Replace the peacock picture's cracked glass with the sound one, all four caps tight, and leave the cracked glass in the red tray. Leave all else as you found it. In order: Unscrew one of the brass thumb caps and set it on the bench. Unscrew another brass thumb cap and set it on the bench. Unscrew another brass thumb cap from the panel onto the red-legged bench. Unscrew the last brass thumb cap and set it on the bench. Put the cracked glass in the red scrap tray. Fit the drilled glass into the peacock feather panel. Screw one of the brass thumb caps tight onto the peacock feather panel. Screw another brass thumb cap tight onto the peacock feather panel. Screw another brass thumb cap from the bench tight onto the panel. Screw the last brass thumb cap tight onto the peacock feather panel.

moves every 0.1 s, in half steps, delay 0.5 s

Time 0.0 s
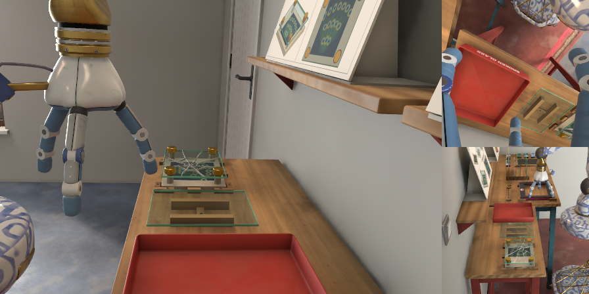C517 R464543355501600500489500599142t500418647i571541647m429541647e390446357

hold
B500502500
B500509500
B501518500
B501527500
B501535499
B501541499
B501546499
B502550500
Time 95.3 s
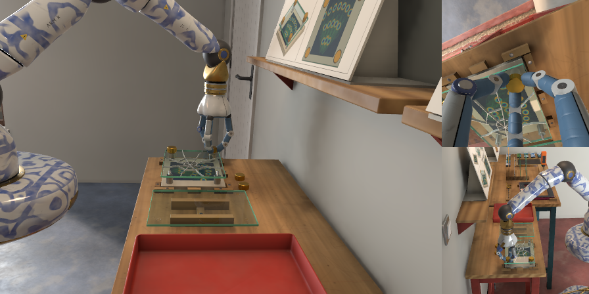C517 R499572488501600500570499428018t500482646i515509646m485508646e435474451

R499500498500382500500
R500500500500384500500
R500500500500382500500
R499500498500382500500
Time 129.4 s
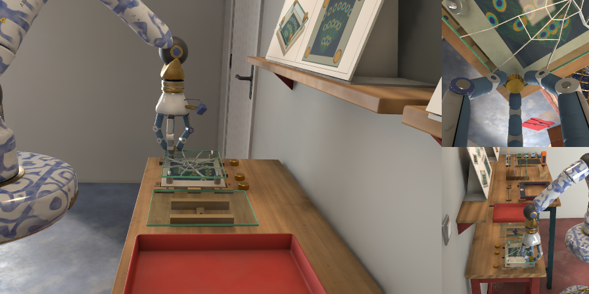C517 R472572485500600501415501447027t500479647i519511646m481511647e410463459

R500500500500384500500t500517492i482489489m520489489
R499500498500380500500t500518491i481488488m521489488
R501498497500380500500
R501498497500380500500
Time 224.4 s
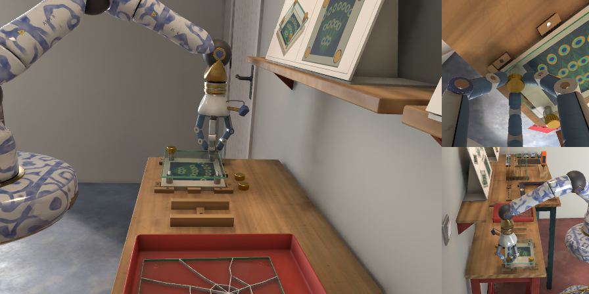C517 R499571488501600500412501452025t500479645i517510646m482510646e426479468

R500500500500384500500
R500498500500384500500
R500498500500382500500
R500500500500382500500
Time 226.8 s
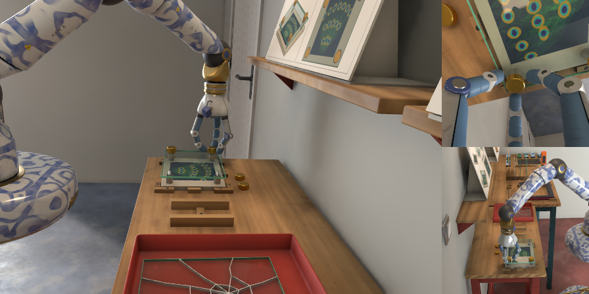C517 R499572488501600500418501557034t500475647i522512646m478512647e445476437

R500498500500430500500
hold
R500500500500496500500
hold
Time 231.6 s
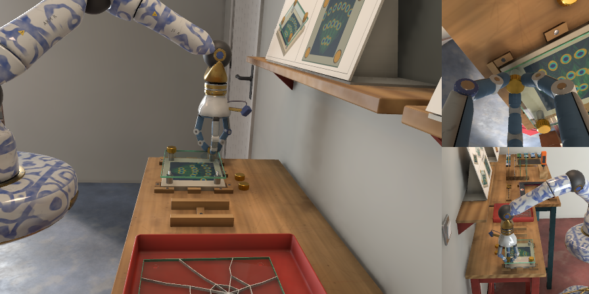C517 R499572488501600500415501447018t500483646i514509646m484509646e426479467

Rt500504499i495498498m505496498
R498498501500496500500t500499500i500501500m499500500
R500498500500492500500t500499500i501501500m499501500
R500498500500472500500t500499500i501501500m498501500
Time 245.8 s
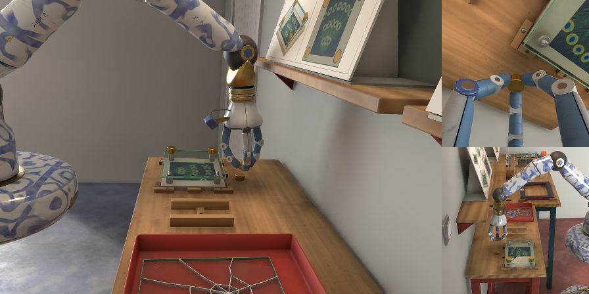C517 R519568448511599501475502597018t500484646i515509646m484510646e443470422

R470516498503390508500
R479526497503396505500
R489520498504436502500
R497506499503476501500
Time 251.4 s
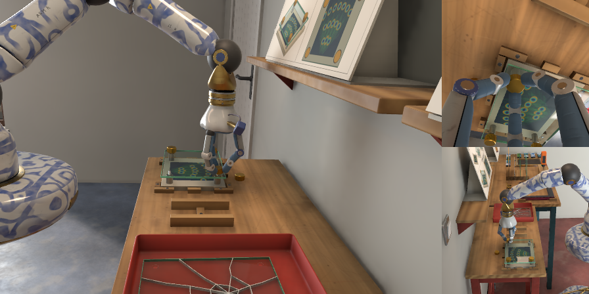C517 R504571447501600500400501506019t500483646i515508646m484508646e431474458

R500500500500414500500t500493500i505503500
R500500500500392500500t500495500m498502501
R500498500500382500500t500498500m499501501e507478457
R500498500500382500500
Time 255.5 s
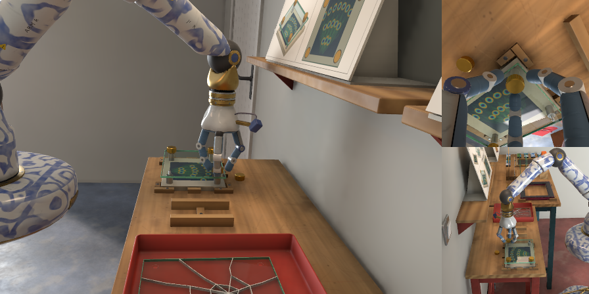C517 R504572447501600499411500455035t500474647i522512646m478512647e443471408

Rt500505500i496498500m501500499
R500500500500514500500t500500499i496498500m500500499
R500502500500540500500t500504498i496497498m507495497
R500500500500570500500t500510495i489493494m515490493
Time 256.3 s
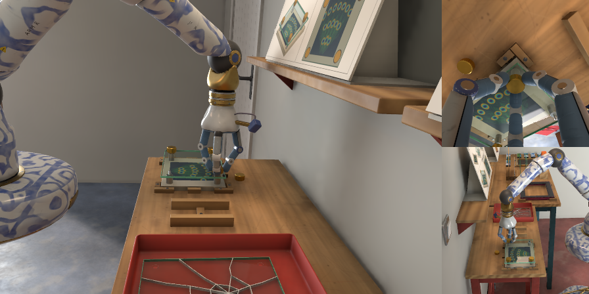C517 R504572447501600499409501459022t500482647i516509647m483510647e444472406

R500498500500618500500t500516492i480491488m520486487
R500500500499620498500
R500500500500620500500
R500498500500618500500
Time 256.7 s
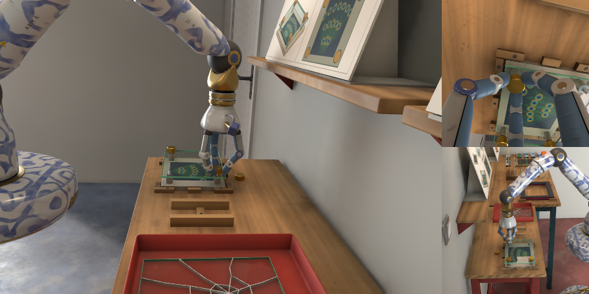C517 R504572447501600500406501534019t500483646i516508646m485510647e443470411

R500498500500618500500
R500500500500618500500
R500500500500618500500
R500498500500620500500
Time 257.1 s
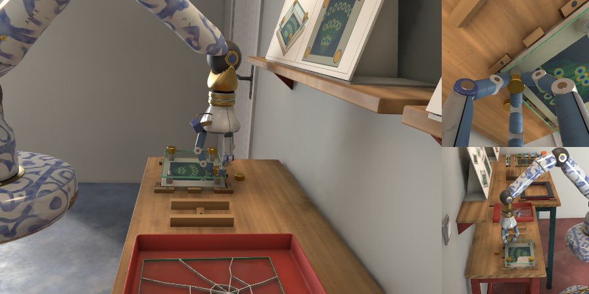C517 R504572447501600500465501594018t500483646i515508646m485509647e441468417

R500498500500618500500
R500500500500618500500
R500498500500618500500i480492489m519485488
R502498499500620500500
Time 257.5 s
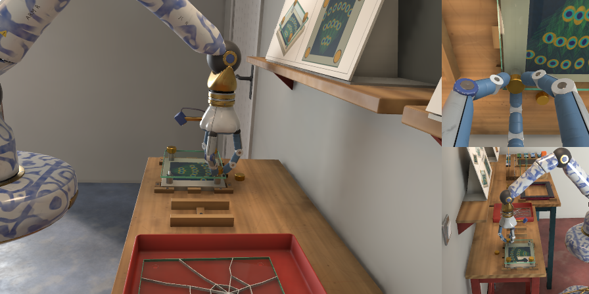C517 R504572447501600500549499587018t500483646i515508646m485509647e439466423

R502500499500620500500
R502500499500620500500
R500498500500618500500
R499498498500618500500
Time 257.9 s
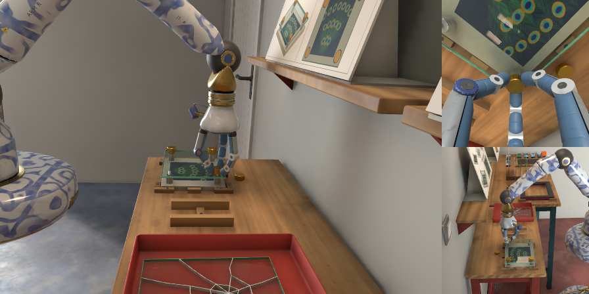C517 R504572447501600500598499518018t500483646i515508646m485509647e437466429

R499500498500620500500
R499500498500618500500
R499500498498618501500
R499500498498620501500
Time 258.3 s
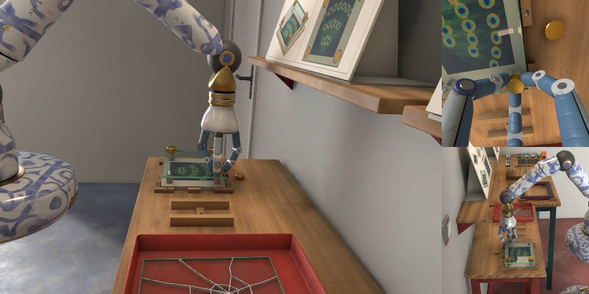C517 R504572448501600500577500436018t500483646i515509646m484508647e436466435

R499500498499620498500m521487487
R499500498499618498500
R500500500500618500500e490518543
R500500500500620500500
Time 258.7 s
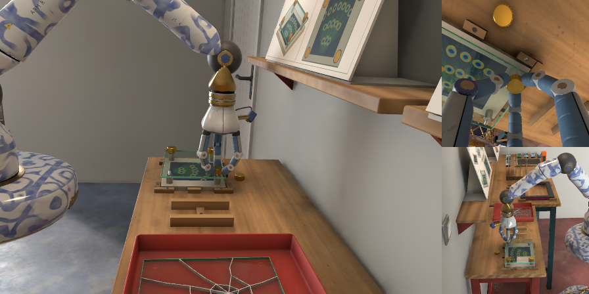C517 R504572448501600500512500401018t500483646i515509646m484508647e434467441

R498498501498618501500
R500500500498592501500e494518535
R500498500500546500500
Rt500513493i484492491m518488489
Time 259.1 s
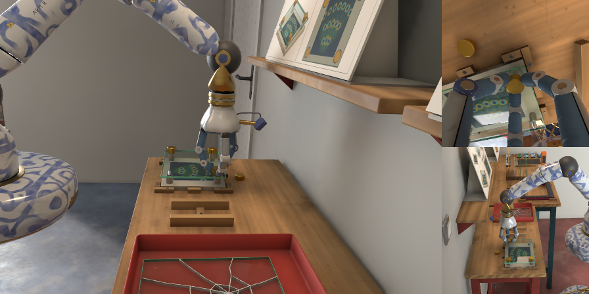C517 R504572447501600500432501427018t500483646i514509646m484508647e433469448

Rt500511495i487494493m515490492
hold
Rt500506498i493497497m508495496
Rt500501500i499500500m501500500e497506509
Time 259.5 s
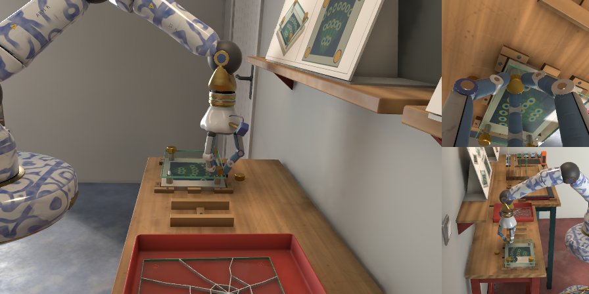C517 R504572447500600500400500503018t500483646i514509646m485509647e431474456

Rt500499500i501500500m499500500
R500498500500498500500t500499500i501501500m499500500e497508514
R500498500500484500500t500498499i501501499m498501499
R500500500498460501500t500498499i502501499m498501499
R499500498500430500500t500494499i506503499m495503499
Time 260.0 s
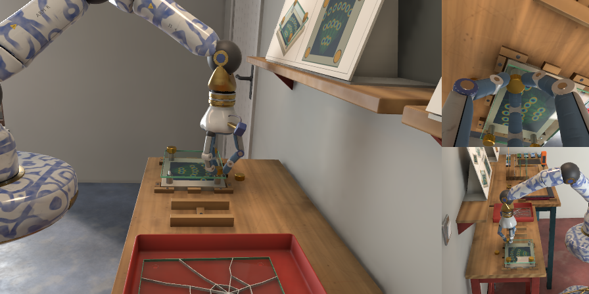C517 R504572447501600500400501505019t500483646i515509646m484509647e431474457

R499500498500402500500t500495500i505503500
R500500500500386500500i503502501
R500500500500380500500t500498501
R500498500500380500500
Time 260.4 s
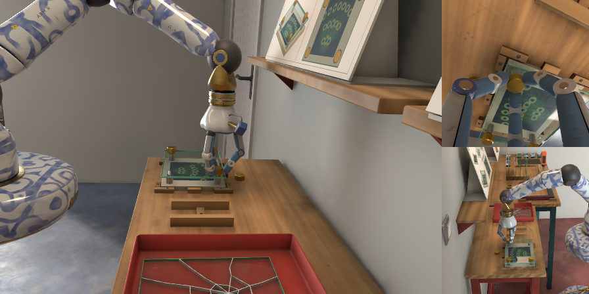C517 R504572448501600500400501500023t500481647i517510646m483510647e431475459

R500498500500380500500
R500498500500382500500
R500500500500380500500
R500500500501382502500
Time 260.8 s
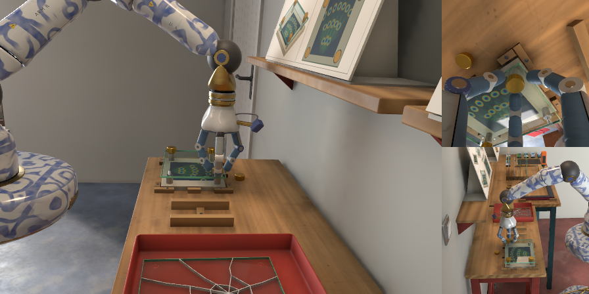C517 R504572447500600500421500439034t500476646i522513646m478512646e432472454

R500500500501382502500
R502498499500380500500
R499498498500380500500
R499500498501380502500
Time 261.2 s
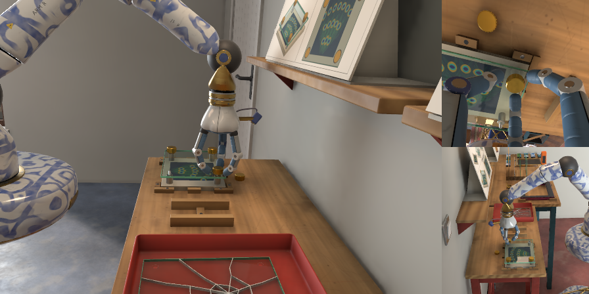C517 R504572448501600499486499401035t500474647i522513647m478513646e433469447

R500500500501382502500
R500500500500382500500
R500500500500382500500
R500500500501380502500
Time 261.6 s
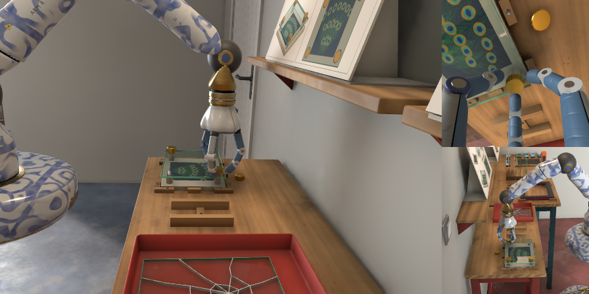C517 R504572448501600499566499425035t500474647i522513647m478513647e434467440

R500500500501380502500
R500498500500380500500
R500498500500382500500
R500500500500382500500
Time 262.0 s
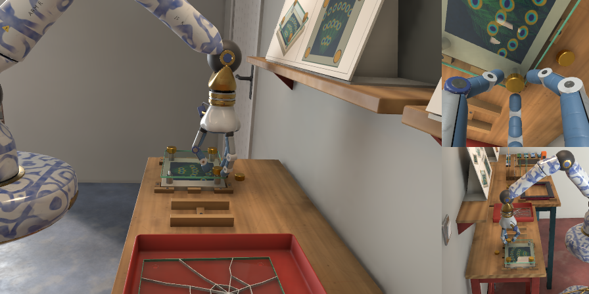C517 R504572447501600499599499514035t500474647i522513647m478513647e436466434

R500500500500382500500
R500500500500380500500
R500500500500380500500
R500500500500382500500
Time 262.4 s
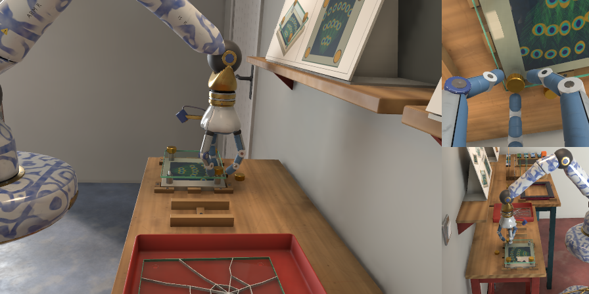C517 R504572447501600500552500585035t500474647i522513647m478513646e438466427

R500500500500382500500
R500500500500380500500
R499500498500380500500
R499500498500380500500
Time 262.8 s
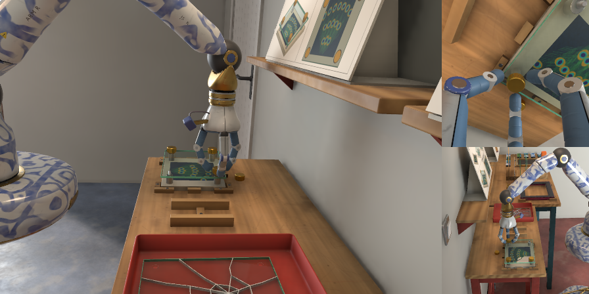C517 R504572447501600500468501595035t500474647i522513647m478513647e439467421

R500500500500380500500
R500500500500408500500e514518464
R500500500500454500500
hold
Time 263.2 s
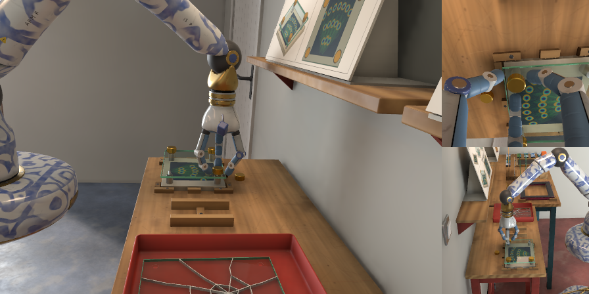C517 R504572447501600500411501546035t500474647i522513647m478513647e441469415

hold
hold
Rt500506500i496497500m504498500
Re503506491
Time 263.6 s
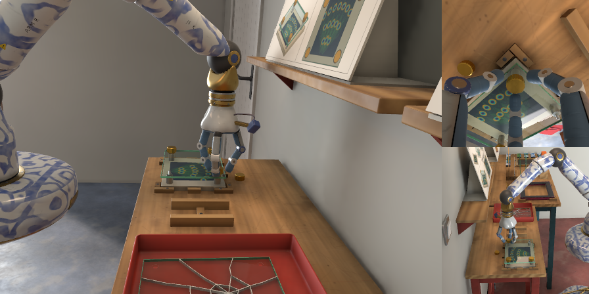C517 R504572447501600499409501458035t500474647i522513647m478513647e444471407

Rt500506500i496497500m504498500
Rt500506500i496497500m504498500e505506489
R498500501500502500500t500506500i496497500m504498500
R498502501500506500500t500504500i496497500m504498500
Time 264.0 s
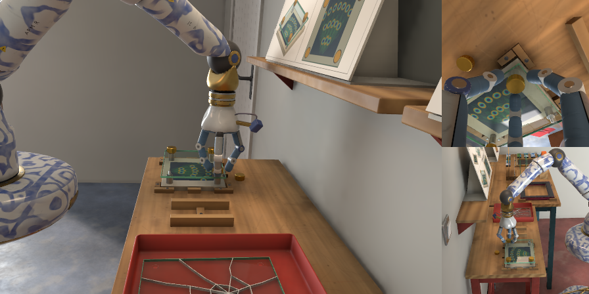C517 R504572447501600500412501453035t500474647i522513647m478513646e444472406

R498502501500528500500t500503499i498499500m501499500
R499502498501554502500t500508496i491495495m508495496
R499502498501584502500t500514492i483492490m515490491
R499500498500606500500t500518490i478489487m520488488
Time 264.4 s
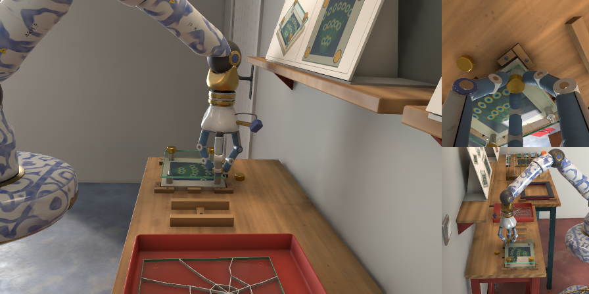C517 R504572447501600500412501453023t500482647i517510647m482510647e445473405

R498500501500618500500i480490488m519488488
R498500501500620500500
R498498501500618500500
R498498501500620500500t500517492
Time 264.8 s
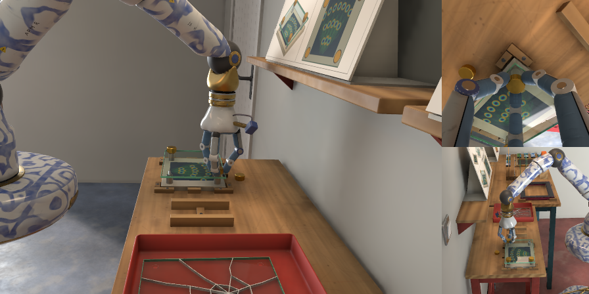C517 R504572447501600500402501479020t500483647i516508647m484510647e444472406

R500500500500620500500
R500498500500618500500
R501498502500618500500
R501500502500620500500
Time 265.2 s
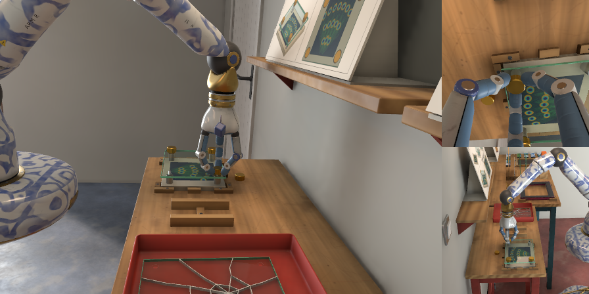C517 R504572447501600500420501560018t500484646i515508646m485509646e442469412

R501500502500620500500
R500498500500620500500
R500498500500618500500
R500500500500620500500
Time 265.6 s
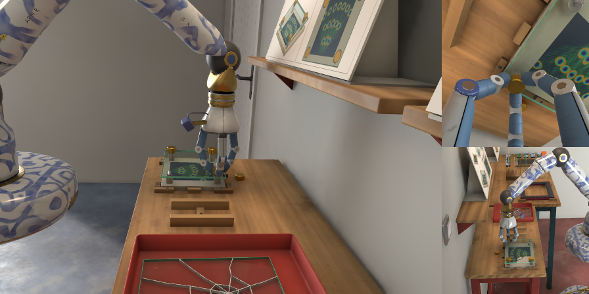C517 R504572447501600500494500600018t500484647i515508646m485509646e440467418

R502498499500620500500
R502498499500620500500
R502500499500618500500
R500500500500618500500
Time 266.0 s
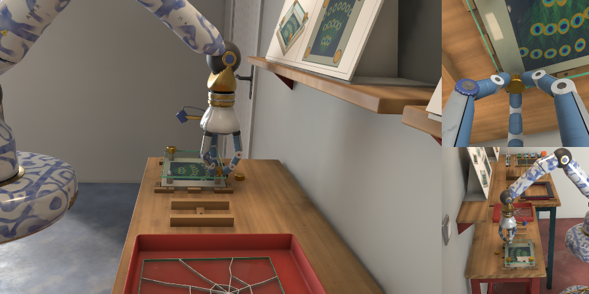C517 R504572447501600500573499568018t500484647i515508646m485509646e438466425

R499498498500620500500
R501500497500618500500
R501500497499618498500
R499498498497620499500
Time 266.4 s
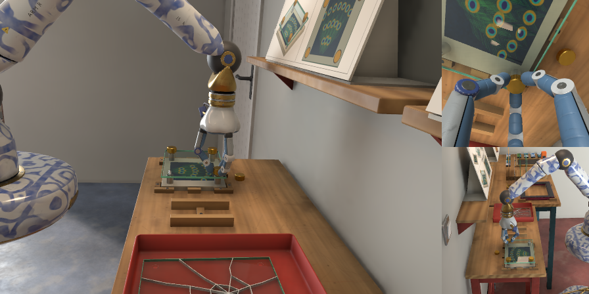C517 R504572448501600500599499488018t500484647i515508646m485509646e437466431

R499500498498620501500
R499500498500618500500
R499500498500618500500
R499500498500620500500
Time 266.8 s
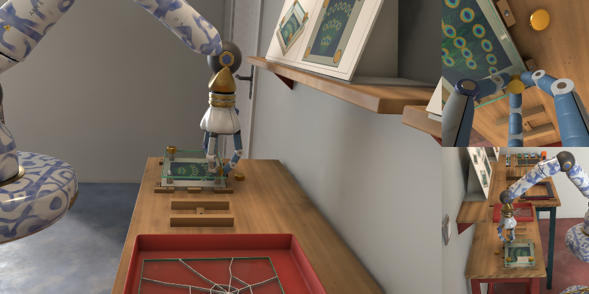C517 R504572448501600500555500417018t500484647i515508646m485509646e435467437

R499500498500620500500
R497500499498618501500
R497500499498618501500i480490488m517488489e492518542
R497500499500610500500
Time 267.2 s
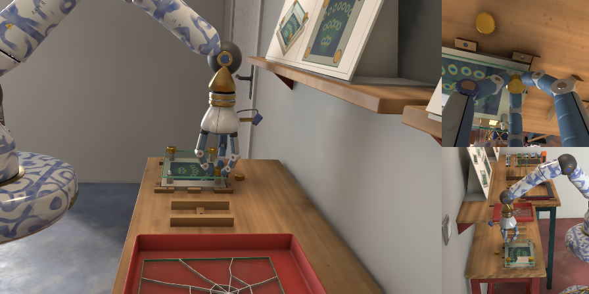C517 R504572448501600500471500404018t500484647i515508646m485509646e434468443

R497500499500570500500e492516532
R497498499500528500500
hold
hold
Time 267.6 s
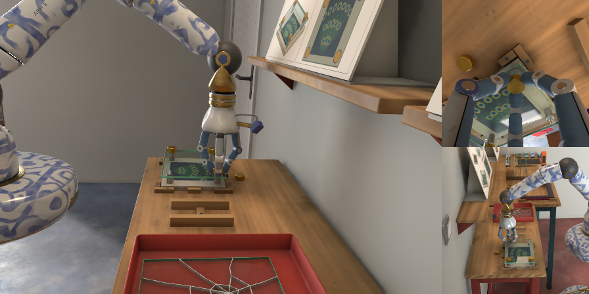C517 R504572448501600500408501461018t500484647i515508646m485509646e433470450

Rt500513494i485492492m514491492
R498498501498498501500t500505498i495497498m505497498e501506509
Rt500499500i501500500m499500500e499508513
R500498500500494500500t500499500i501501500m499501500
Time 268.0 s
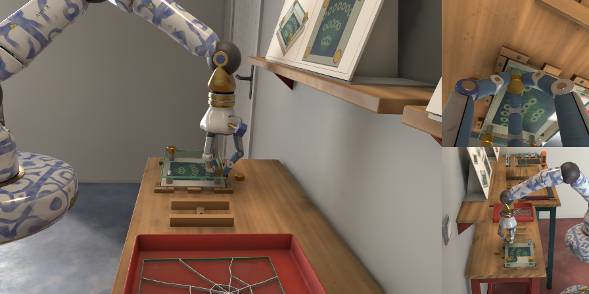C517 R504572447501600500400501503018t500484647i515508646m484509646e431473456

R500498500500472500500t500499500i501501500m498501500e500498500
R500498500500444500500t500498499i501501499
R500500500500414500500t500493499i504503499m495503499
R499500498501392502500t500492499i506503500m495503500
R499500498501384502500t500495499m497502500
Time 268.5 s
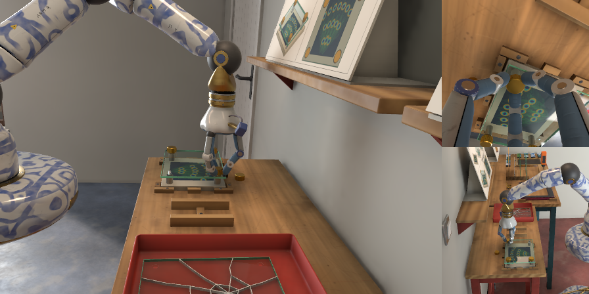C517 R504572447501600499400501502020t500483647i515509646m484509646e431474458

R500498500500382500500t500499500i502501501
R500498500502380499500
R500498500502382499500
R502500499500382500500
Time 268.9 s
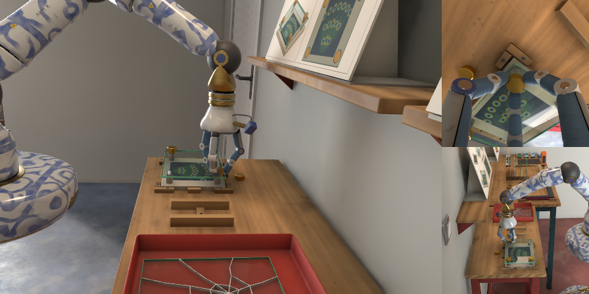C517 R504572448501600499407501464026t500479647i518511646m481510646e431473456

R500500500500382500500
R500500500500382500500
R500498500500380500500
R500498500500382500500
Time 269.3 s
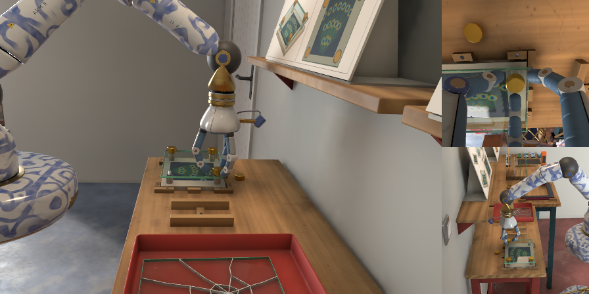C517 R504572448501600500467500406035t500474646i522513647m478512646e433469448

R500500500501382502500
R499500498501382502500
R500500500500380500500
R500500500500380500500
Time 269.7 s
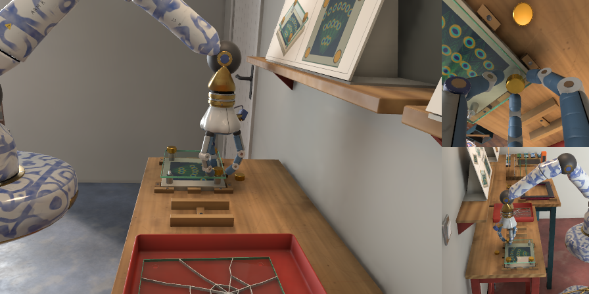C517 R504572447501600500551499414035t500475646i522513647m478512646e434467441

R500500500500382500500
R502498499500382500500
R500498500500382500500
R500500500500380500500
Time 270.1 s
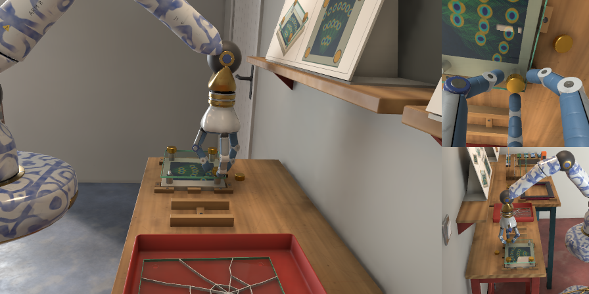C517 R504572447501600500596499473035t500475646i522513647m478512646e436466435

R500500500500380500500
R500500500500382500500
R499500498500382500500
R499500498500382500500
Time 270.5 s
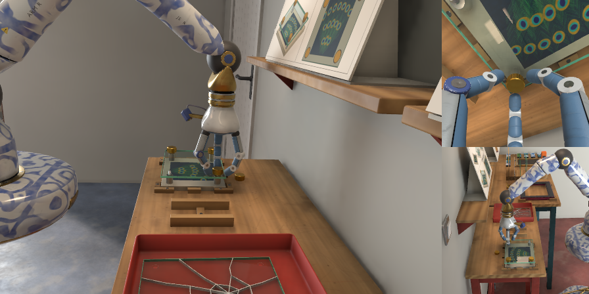C517 R504572447501600500576499565035t500475646i522513647m478512646e437466429

R500500500500380500500
R500500500498380501500
R500500500500380500500
R500500500500382500500
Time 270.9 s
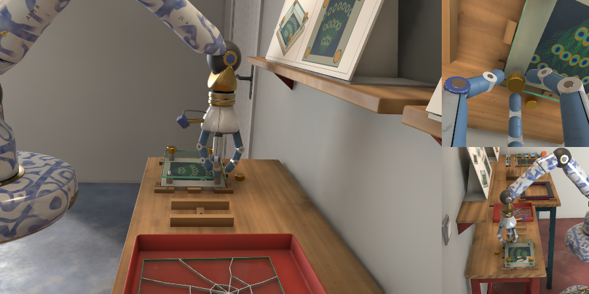C517 R504572447501600500499500600035t500475646i522513647m478512646e439467422

R500500500500382500500
R500500500500382500500
R500500500500388500500e514520460
R500500500500430500500
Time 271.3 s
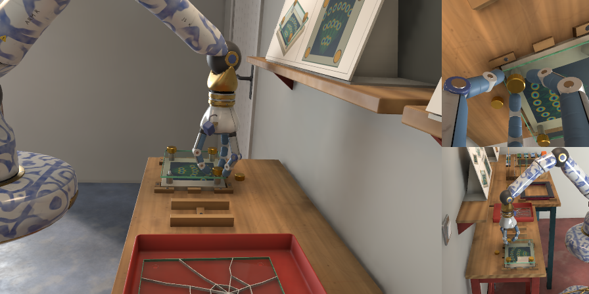C517 R504572447501600500422501563035t500475646i522513647m478512646e441468416

R500500500500474500500
R498498501500496500500
hold
hold
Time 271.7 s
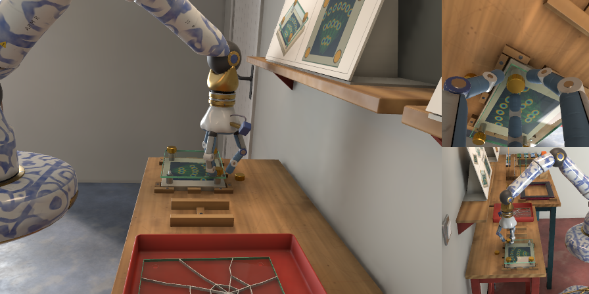C517 R504572447501600500402501481035t500475646i522513647m478512646e443471409

Rt500503500i497498500m502500501e503504491
Rt500505500i495497500m504498501
R499502498500502500500m504498500e504508488
R500502500t500505500i495497500m505497500e504508488
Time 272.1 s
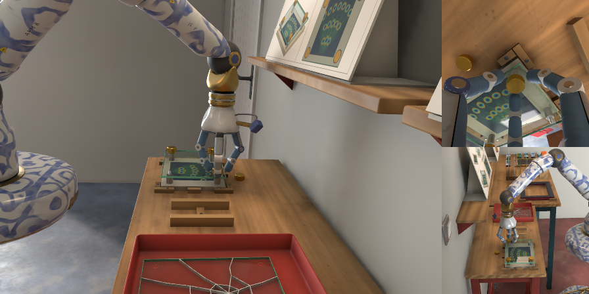C517 R504572447501600500413501451035t500475646i522513647m478512646e444472406

R500500500500502500500t500505500i495497500m505497500
R500500500500506500500t500505500i495497500m505497500
R500500500500528500500t500501500i498499499m501499499
R500500500500554500500t500504498i494497497m505497497
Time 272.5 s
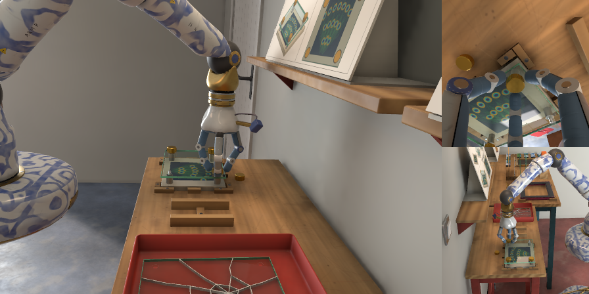C517 R504572447501600500412501452031t500477647i520511647m479512647e445473405

R500502500500584500500t500507496i490495494m509494494
R500502500500606500500i490495495m509494496
R500500500500616500500t500507497i489495495m509494496e487482538
R500500500500620500500t500508497i489495495m510493495
